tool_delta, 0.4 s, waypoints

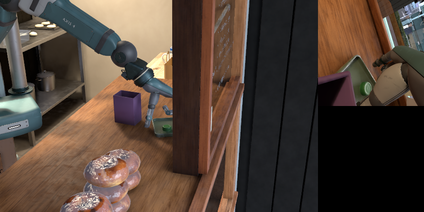R 15 521 1106, 5 95 -30, 98 0 18, 72, tips 15 -13 123, 16 105 124, 7 43 74. Camera 544, -1 39 92, 100 2 0

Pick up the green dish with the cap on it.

R504501509500499500499t500500500i500500500m500500499
